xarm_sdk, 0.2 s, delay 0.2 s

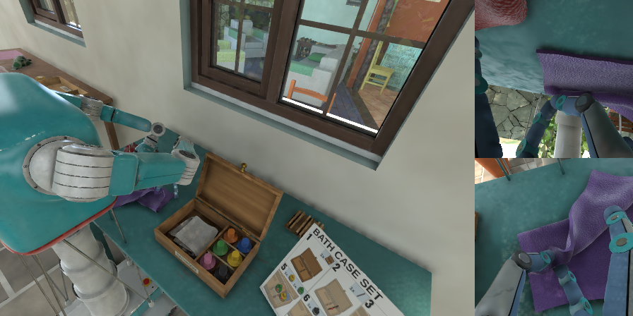R 336 -59 58, -72 1 -70, 59 53 -60, 0, tips 0 -7 122, 75 0 122, 0 6 122, -85 0 117. L 348 125 58, -72 1 -69, 58 -53 -61, 0, tips 0 4 121, 93 0 111, 0 -4 121, -94 0 111. Base. Camera -80 -699 811, 67 42 -61, 59 -80 10
right.set_servo_cartesian([336.1, -59.3, 58.1, -139.0, -22.7, 113.5])
right.set_gripper_position(0)
right.move_thumb(0.0, -7.3, 122.4)
right.move_index(74.6, 0.0, 122.0)
right.move_middle(0.0, 6.0, 122.2)
right.move_ring(-85.2, 0.0, 117.4)
left.set_servo_cartesian([348.1, 124.9, 58.1, -138.6, 22.4, 66.1])
left.set_gripper_position(0)
left.move_thumb(0.0, 4.1, 120.8)
left.move_index(92.9, 0.0, 111.2)
left.move_middle(0.0, -3.9, 120.9)
left.move_ring(-93.7, 0.0, 110.6)
base.move(0.0, 0.0, 0.0)

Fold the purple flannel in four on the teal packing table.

right.set_servo_cartesian([340.1, -59.5, 53.4, -138.5, -23.0, 113.1])
right.move_thumb(0.0, 14.1, 107.3)
right.move_index(74.7, 0.0, 121.9)
right.move_middle(0.0, -23.2, 98.5)
right.move_ring(-85.1, 0.0, 117.8)
left.set_servo_cartesian([352.8, 125.1, 53.1, -138.0, 22.6, 66.4])
left.move_thumb(0.0, 5.8, 120.6)
left.move_index(84.7, 0.0, 117.0)
left.move_middle(0.0, -4.9, 120.8)
left.move_ring(-84.8, 0.0, 116.8)
